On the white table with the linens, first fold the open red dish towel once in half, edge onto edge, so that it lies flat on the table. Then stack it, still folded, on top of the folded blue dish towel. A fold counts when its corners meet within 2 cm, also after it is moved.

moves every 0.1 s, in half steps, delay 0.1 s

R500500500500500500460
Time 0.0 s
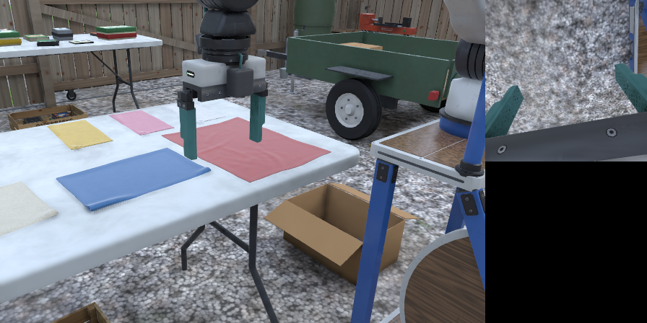C523 R493557393500600500579500562110

R492506514500494500460
R481516536500486500460
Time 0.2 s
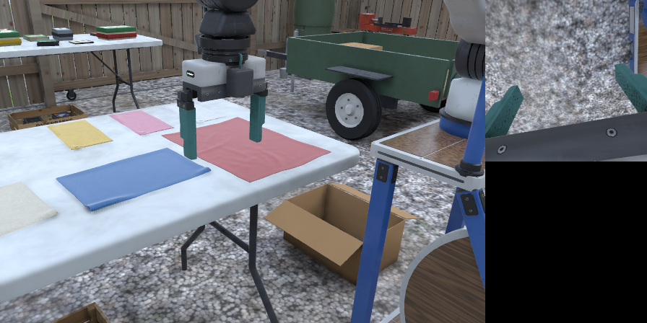C523 R492557395500600500578500563110

R480528562500478500500
R486536586500472500500
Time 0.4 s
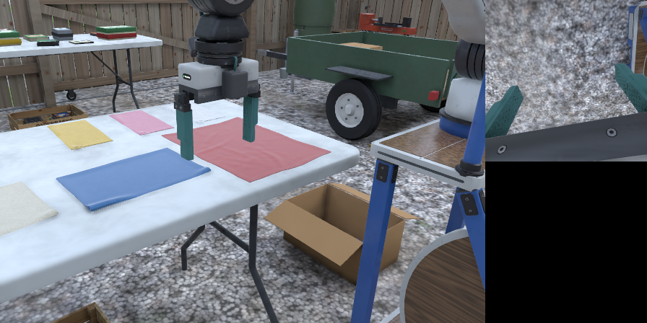C523 R490560401500600500572500569081

R496538599500468500460
R506538600500468500460
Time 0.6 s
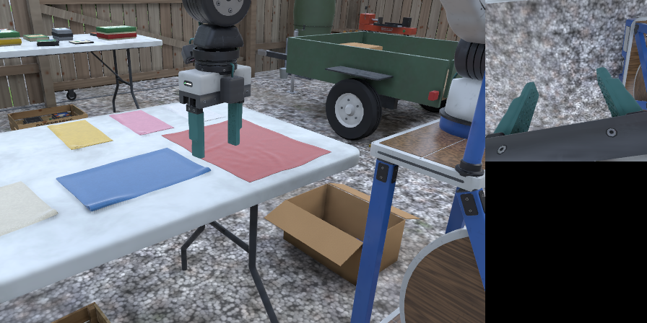C523 R489565412500600499563500577042

R512540599500468500484
R517542599502468499500
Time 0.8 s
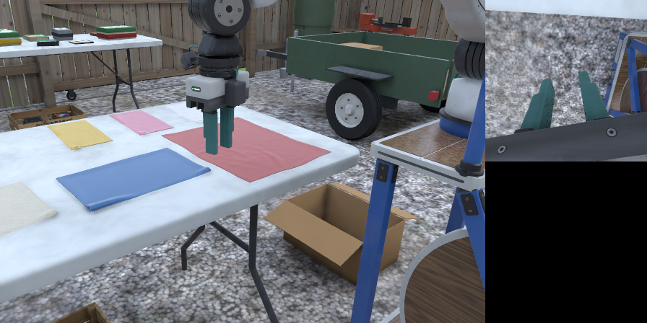C523 R491569423500600499553501585026

R520544597502468499500
R523544593501468502500
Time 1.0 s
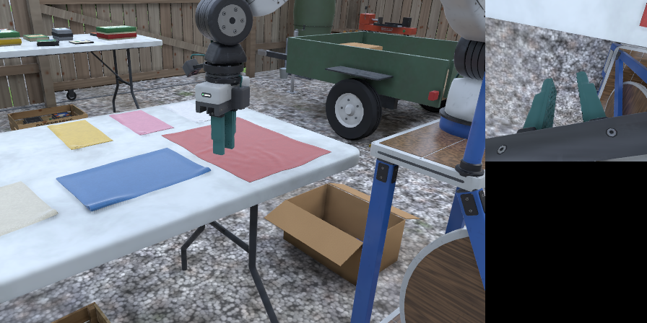C523 R493574433500600500542500591026

R526548591501466502500
R530552589502466499500
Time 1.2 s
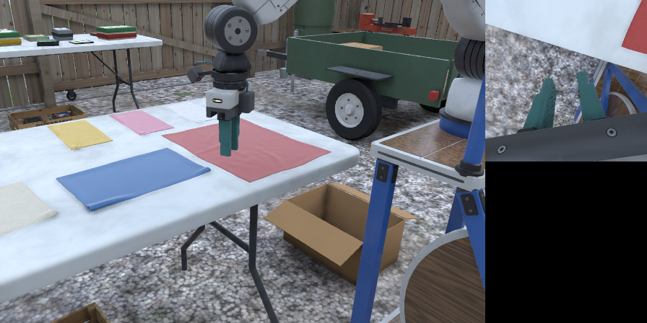C523 R496579444500600500530500595026

R531558583502468499500
R533564578500468500500
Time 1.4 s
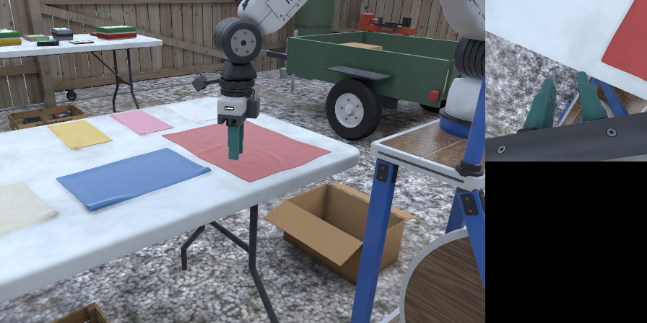C523 R499586453500600500518500598026

R531562563500474500500
R525554544500486500500
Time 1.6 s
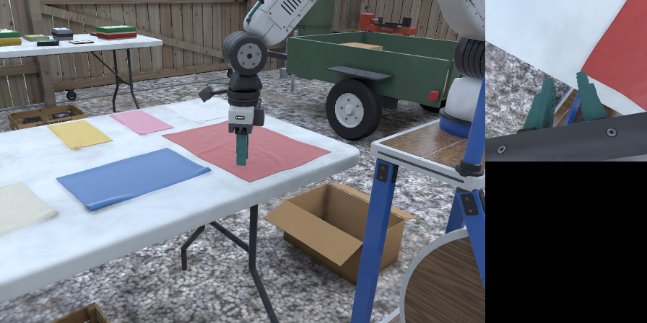C523 R503594461500600500507500600026

R516536523500494500500
R507516508
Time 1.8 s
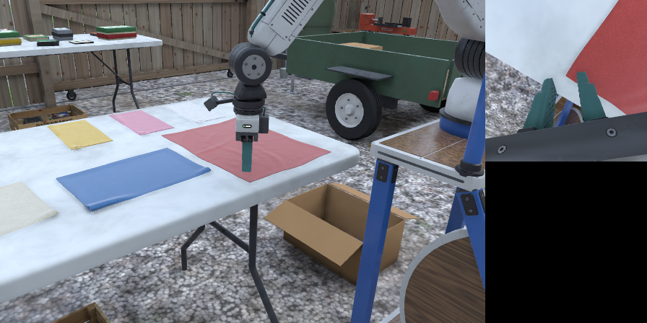C523 R504597463500600499505501600026

hold
R500500500
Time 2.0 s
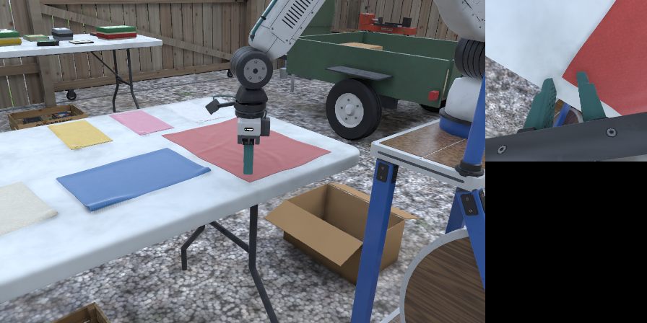C523 R504598463500600500505500600026

hold
R502500499
R504502500
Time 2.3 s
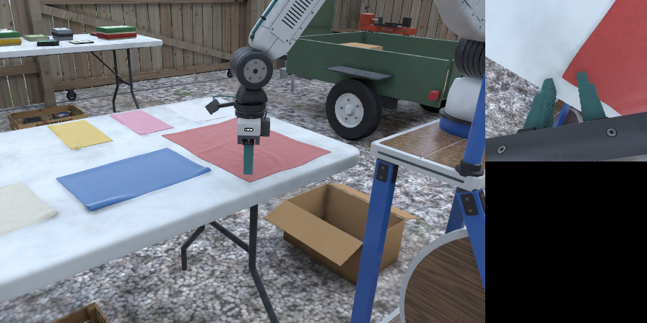C523 R505598463500600500505500600026

R504506500500502500500
R504506500
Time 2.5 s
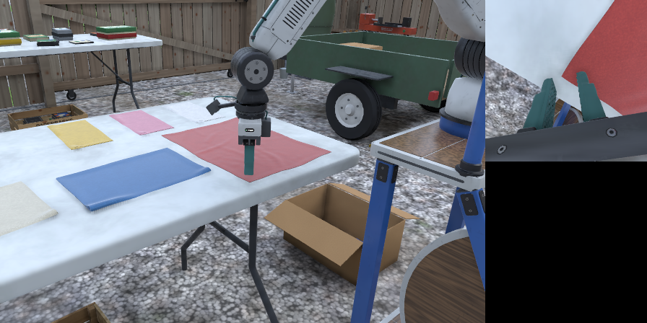C523 R505599463500600500506500600026

R506506499
R506506499500502500500
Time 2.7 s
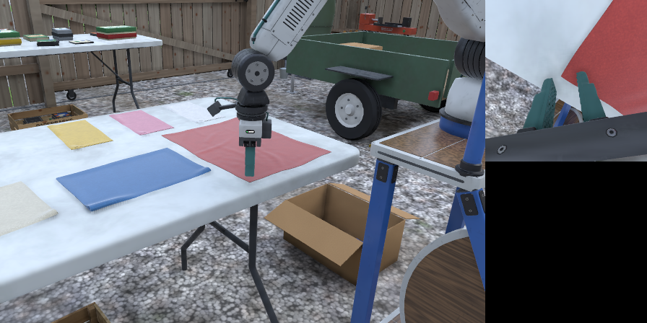C523 R506599463500600500506500600026

R504508500
R502508499
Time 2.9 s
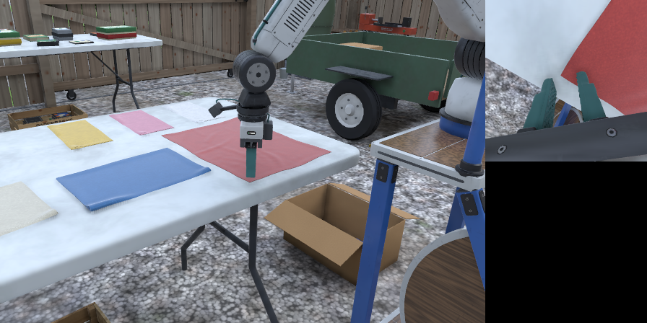C523 R506600463500600500507500600026

R500510500
R500510500
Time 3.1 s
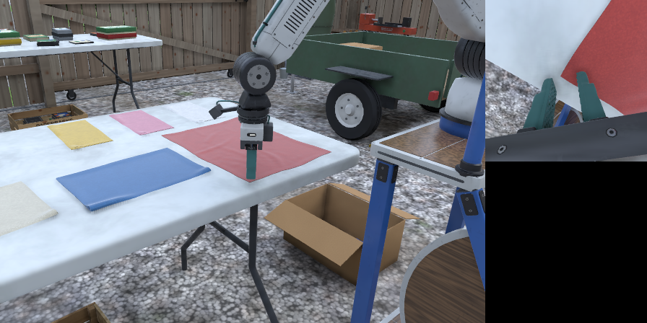C523 R506601463500600500507500600026

R500512500
R500512500
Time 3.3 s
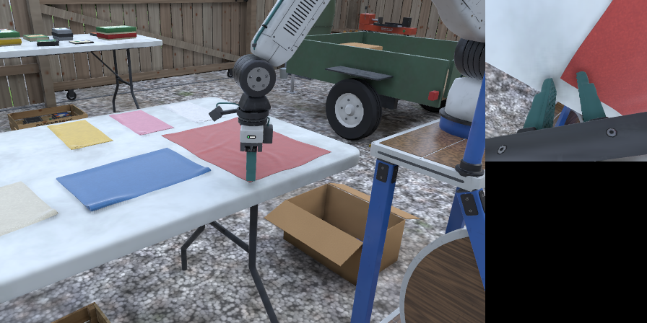C523 R506602463500600500507500600026

R500512500
R500510500
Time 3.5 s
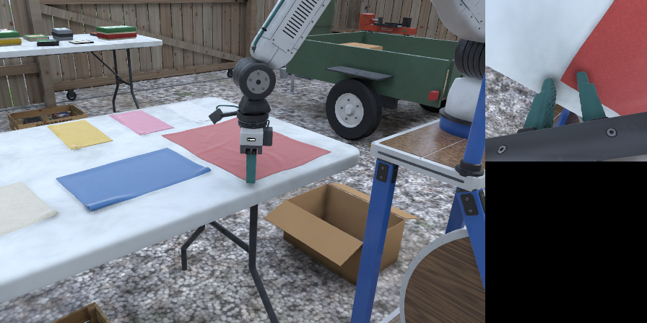C523 R506604463500600500507500600026

R500510500
R500510500
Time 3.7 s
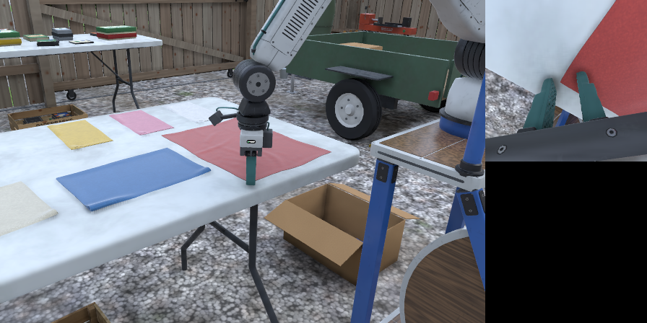C523 R506604463500600500507500600026

R500500500
hold
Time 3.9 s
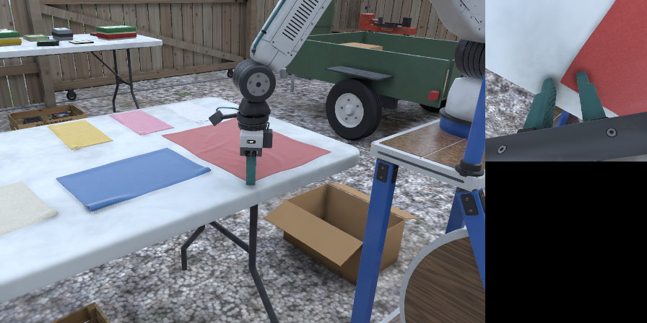C523 R506604463500600500507500600026

hold
R500500500
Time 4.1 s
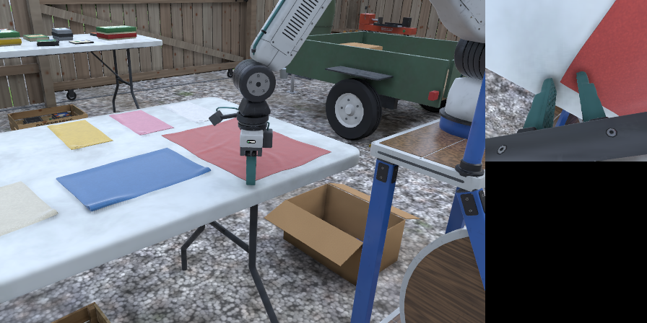C523 R506604463500600500507500600026

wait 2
R500502504500500500491
R500504509500500500483
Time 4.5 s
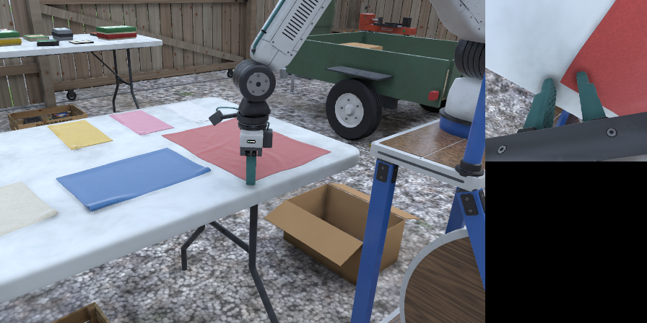C523 R506604463500600500507500600026

R500504509
R502504508500500500474
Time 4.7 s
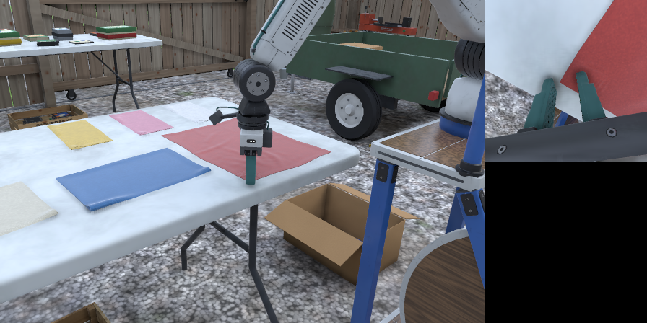C523 R506604465500600500507500600008

R502504508
R503504510
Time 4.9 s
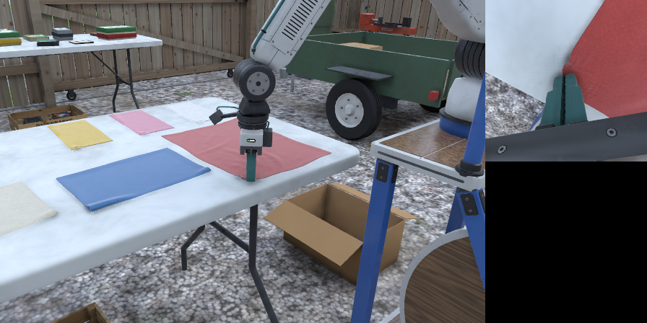C523 R506604465500600500507500600002

hold
R501504502
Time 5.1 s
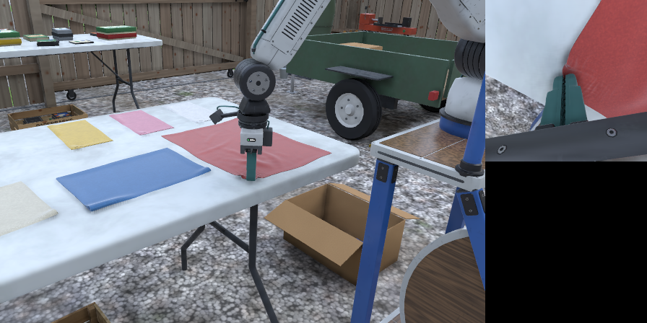C523 R506604466500600500507500600002

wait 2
R498478508502492499500
R495450516503482501500
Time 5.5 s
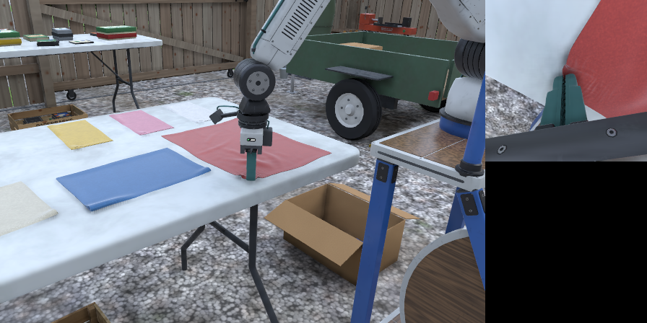C523 R506604466500600500506500600002

R491426528501474502500
R485412538501470502500
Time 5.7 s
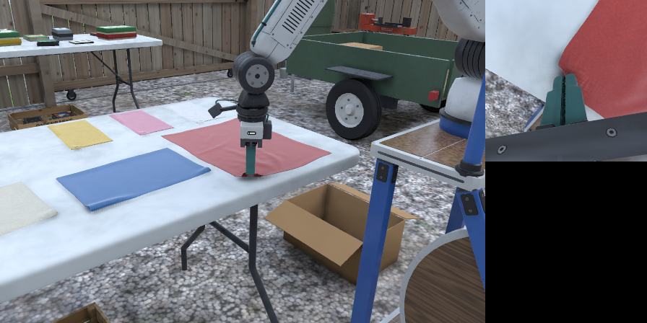C523 R505595469499600501495499600002

R479410549503468501500
R475414553503468501500
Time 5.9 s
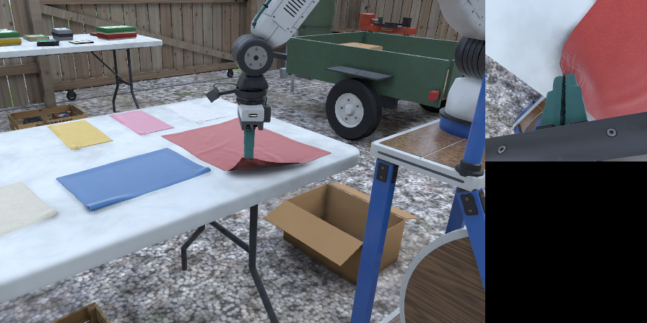C523 R503587473498600501486499599002

R470420561503468501500
R466426565503468501500
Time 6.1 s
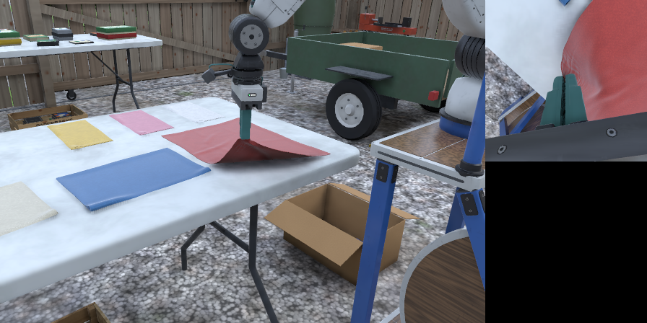C523 R501578479498600501474498597002

R461436570503468501500
R457444575503468501500
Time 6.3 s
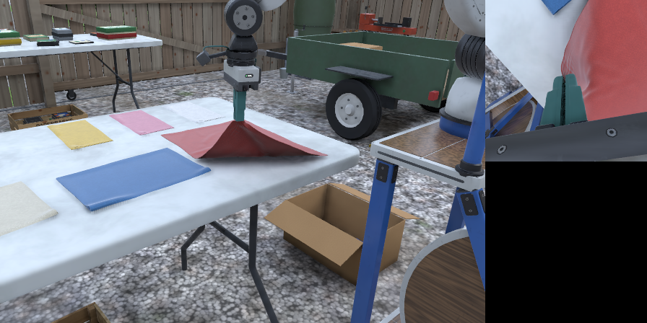C523 R497570487498600502462497593002

R450454579504468502500
R444464580504468502500
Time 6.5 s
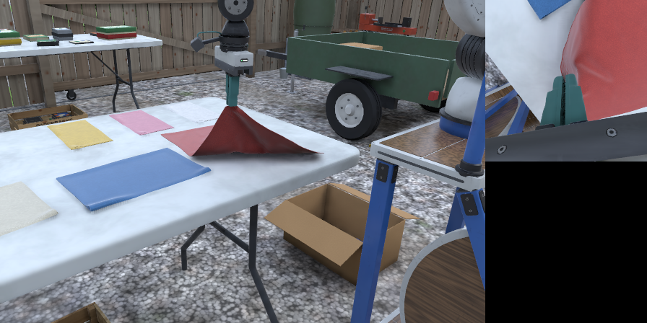C523 R492564495497600503451496587002

R440480580503468501500
R437496579503468501500
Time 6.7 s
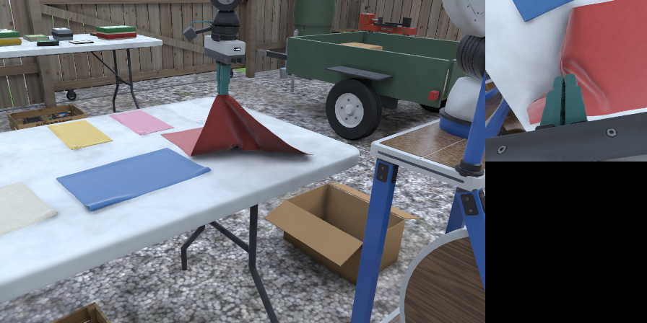C523 R485561504496600503441495580002

R433512577502468503500
R430526572502468503500
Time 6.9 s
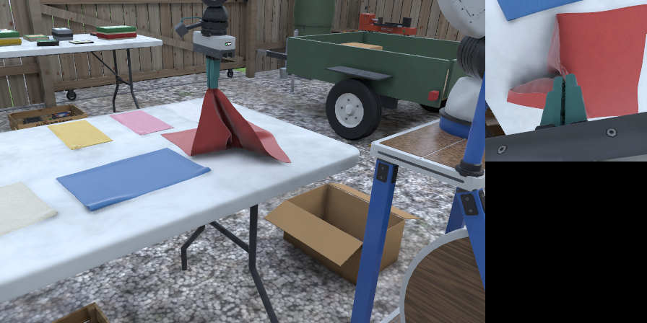C523 R478561513495600503431494572002

R431542564503468501500
R431552557504468502500
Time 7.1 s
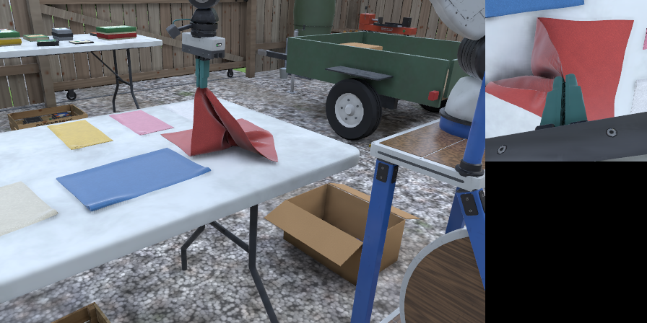C523 R470564521494600503423494563002

R435562551502468503500
R440570543502468503500
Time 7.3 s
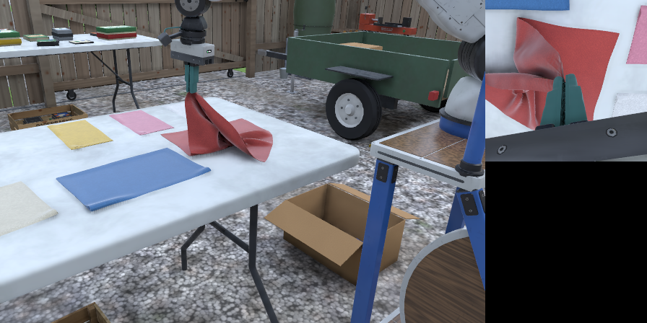C523 R463571527493600503416493553002

R444578539504468502500
R448582534504468502500
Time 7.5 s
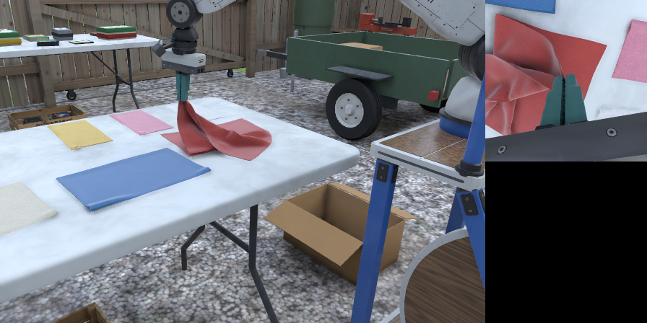C523 R456579531492600503410492542002

R454588528502468503500
R460586523502470503500
